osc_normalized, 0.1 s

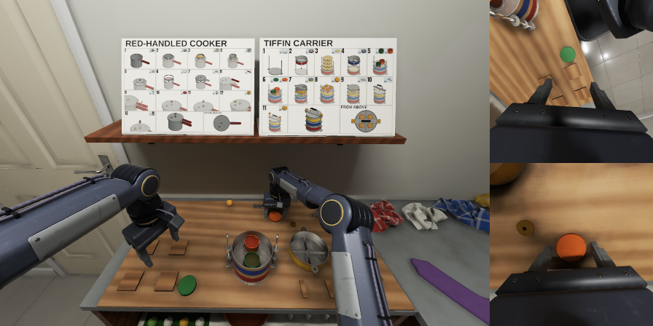R 640 -140 24, -1 0 -100, 0 100 0, 74. L 350 222 212, 0 0 -100, -87 50 0, 74. Base. Head 0 31. Camera 63 0 652, 86 0 -51, 0 -100 0

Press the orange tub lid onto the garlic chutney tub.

[0.001, -0.003, 0.000, 0.007, 0.001, 0.000, -0.35, 0.000, 0.000, 0.000, 0.000, 0.000, 0.000, -0.34, 0.000, 0.000, 0.000, 0.000, 0.000]
